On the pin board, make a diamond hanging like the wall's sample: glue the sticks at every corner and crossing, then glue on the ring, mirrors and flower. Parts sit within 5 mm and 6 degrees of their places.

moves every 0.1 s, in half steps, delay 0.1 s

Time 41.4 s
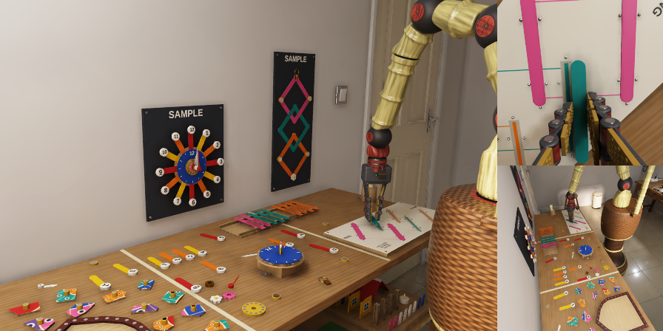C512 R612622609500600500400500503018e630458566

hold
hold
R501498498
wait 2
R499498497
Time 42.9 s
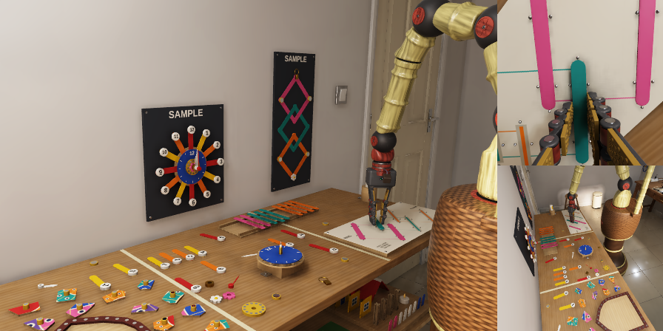C512 R616626609500600500400500503018e632460568

R501498498
hold
hold
hold
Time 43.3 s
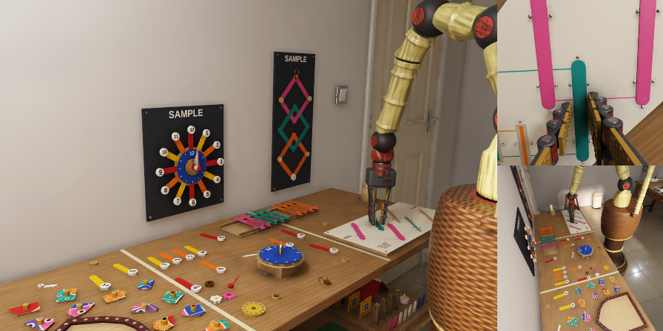C512 R616625609500600500400500503022e632461568

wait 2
R498480499
R488464501500498500500
R450460511502486501500
R411472516500474500500
R385486523500468500500
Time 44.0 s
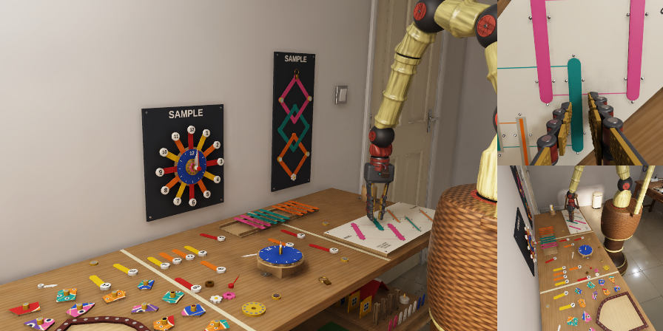C512 R610620611500600500400500497022e628458566

R379494526500466500500
R379498526500464500500
R379494526500464500500
R380494525501466503500
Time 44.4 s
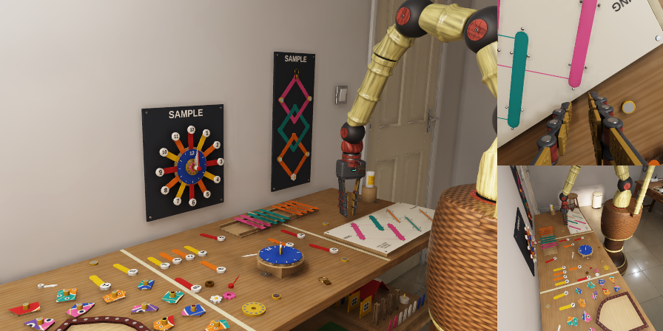C512 R585619617501600500404501473022e614464566

R380496525501466503500
R380498525501466503500
R379498526501464503500
R381496527501464503500
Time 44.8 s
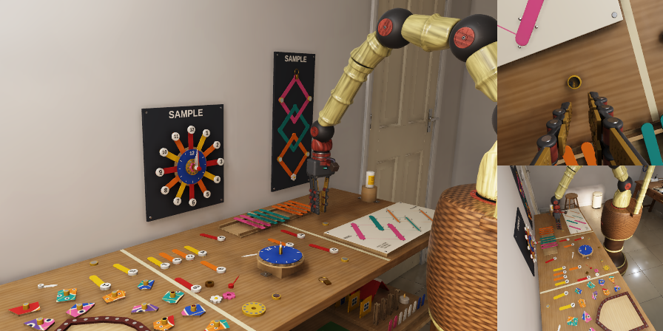C512 R564619621501600500412501453022e605470566

R386496525501466503500
R400498521502474501500
R418502517502482501500
R436504515
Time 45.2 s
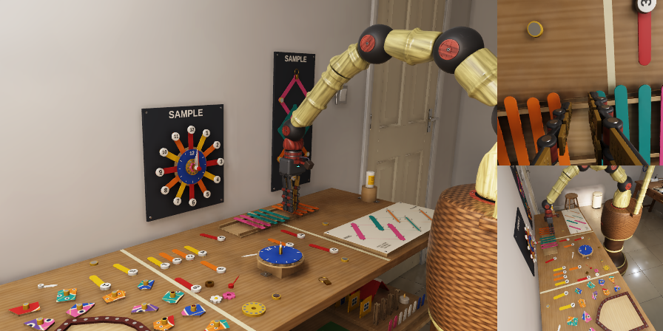C512 R538619627501600500426501433022e591483567

R454504511
R476502508
hold
R503496499499500502500
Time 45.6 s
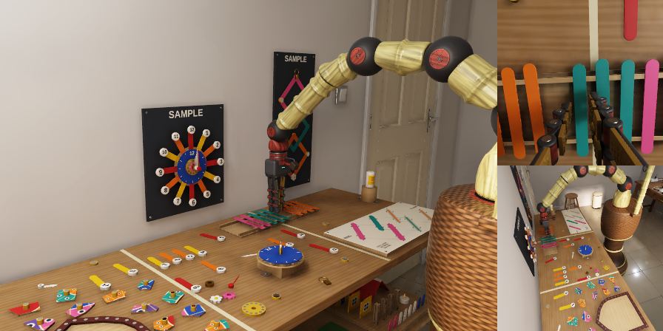C512 R529621629501600500427501431022e588488568

hold
hold
R501510503
R497520505
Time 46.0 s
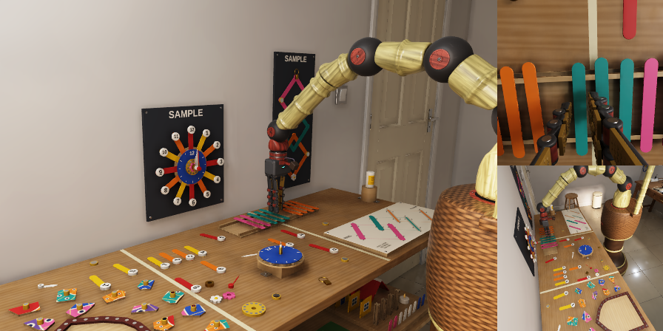C512 R529621629500600500427500431022e588488568

R500524504
R501516503
hold
R504498497
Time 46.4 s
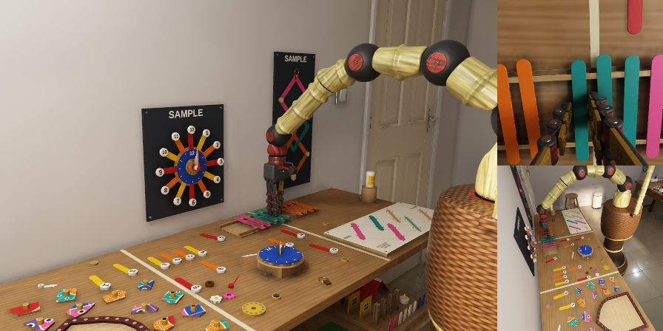C512 R529626630500600500427500431022e587492569

hold
R503498499500500500494
hold
hold
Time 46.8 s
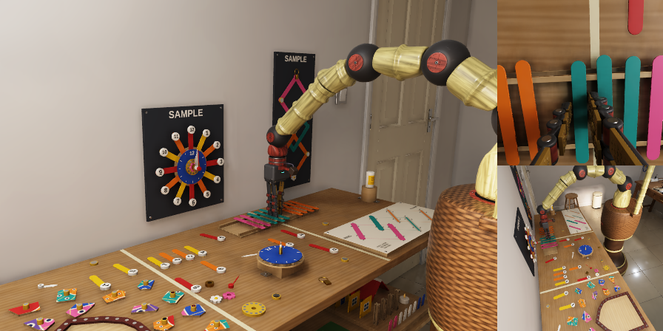C512 R529626630500600500427500431022e587492569

hold
hold
hold
hold
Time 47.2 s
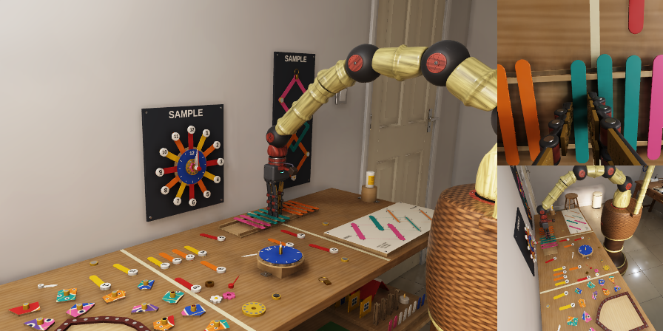C512 R529626630501600500427500431018e587492569

R503496499500500500497
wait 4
R504494500
hold
hold
hold
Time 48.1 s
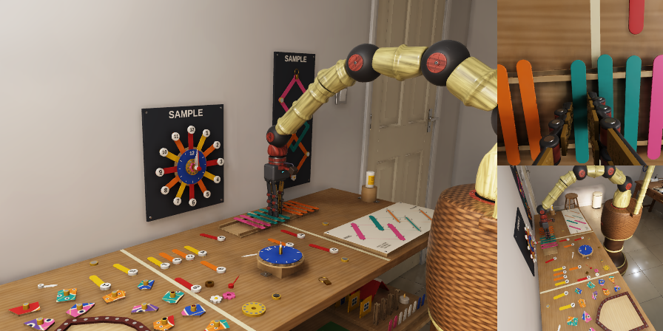C512 R529626630501600500427500431018e587492569

R508476497
R518460496502502501500
R554456491501510503500
R597472482500520500500
R623486479498526499500
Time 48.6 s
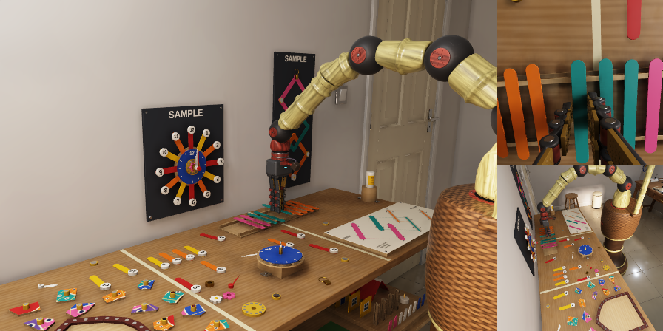C512 R533620629500600501426500433018e590485568

R626494476498526499500
R628498477498526499500
R628498477500526500500
R628496477500528500500
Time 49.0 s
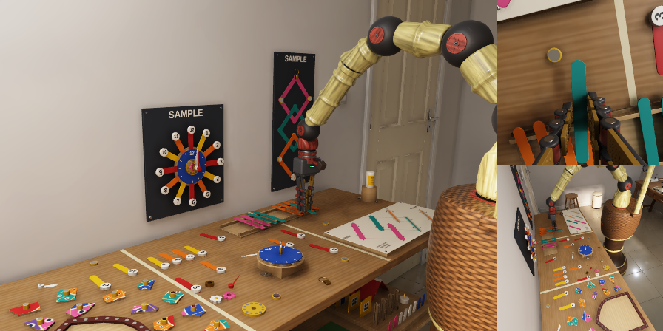C512 R561619624500600500414500450018e606470567

R627496475498528499500
R627496475499526497500
R629498476499526497500
R628498477501526498500
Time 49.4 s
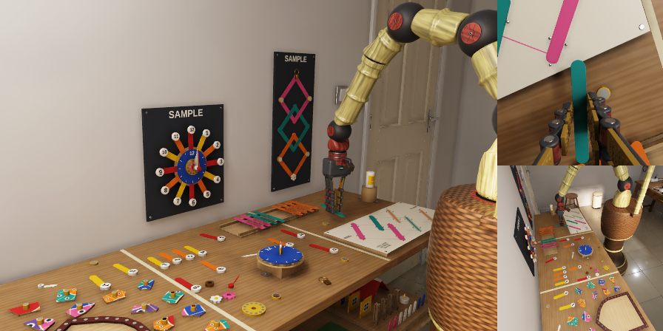C512 R583619620499600500406500465018e616464567

R628498477500526500500
R629498476498526499500
R628498477498526499500
R626498476499528497500
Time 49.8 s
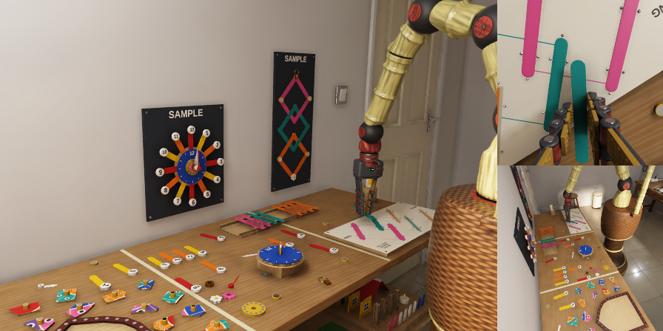C512 R612619614499600500401499485018e634457567

R621498478501526498500
R605502479499520497500
R588506482499514497500
R567512487
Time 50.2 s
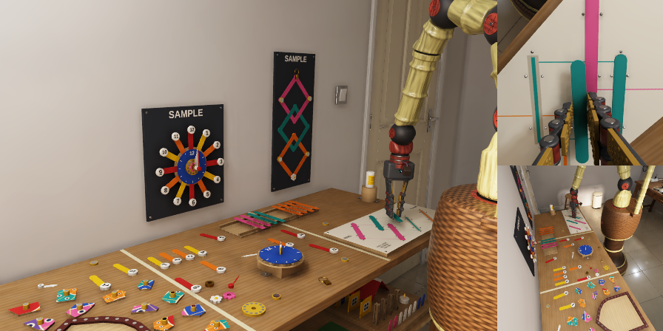C512 R635619610499600500400499502018e646455567

R552516490
R528510494
R511502496
hold
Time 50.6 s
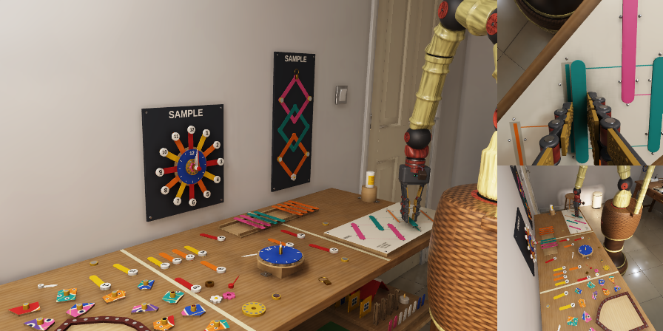C512 R644622608500600500400500504018e650456568

hold
hold
hold
hold
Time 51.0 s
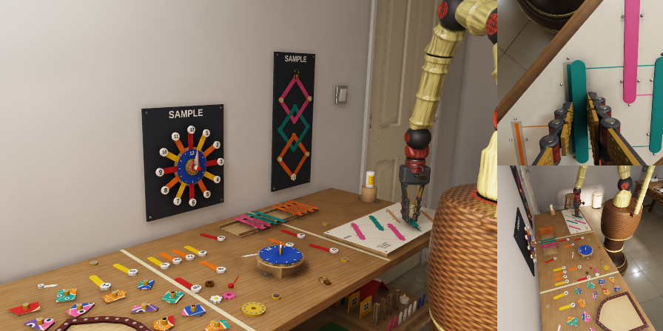C512 R644622608500600500400500503018e650456568

R496498498
hold
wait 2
R513502497
R523508498
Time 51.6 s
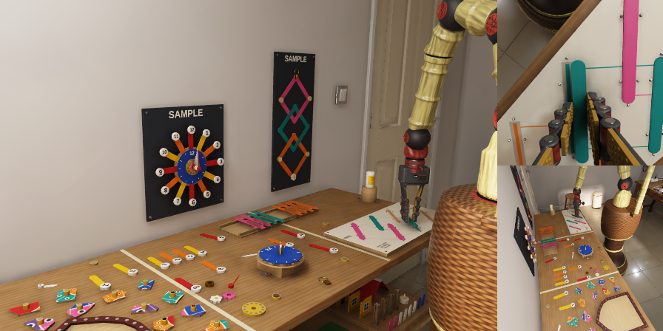C512 R644622608500600500400500503018e650457568

R523512498
R512512499500500500504
hold
hold
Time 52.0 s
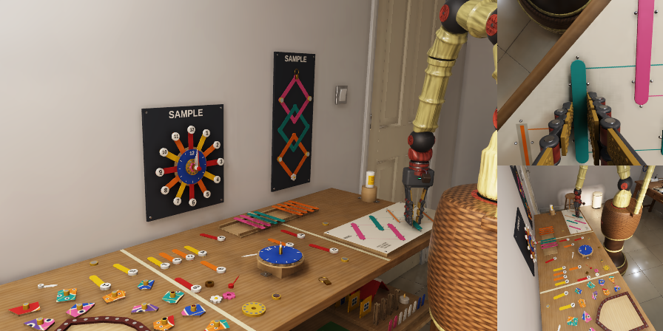C512 R648625608500600499400500503018e652459570

hold
hold
hold
R501498498
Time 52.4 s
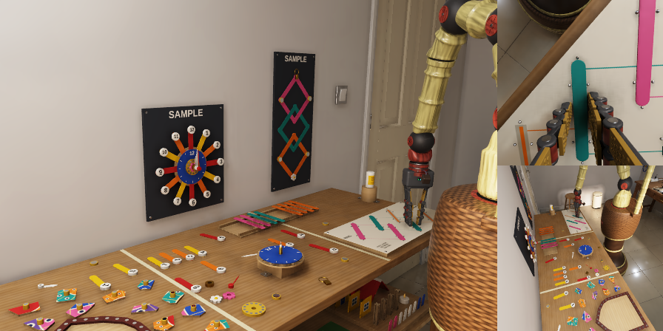C512 R648625608500600500400500503022e652459570

hold
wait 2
R497478501
R488462505502498501500
R454458524502488501500
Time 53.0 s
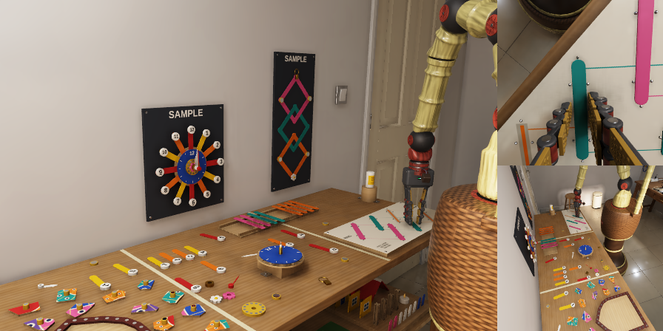C512 R647622609500600500400500503022e652456568

R421472541500478500500
R395486557499470497500
R389494560500470500500
R389496560500470500500
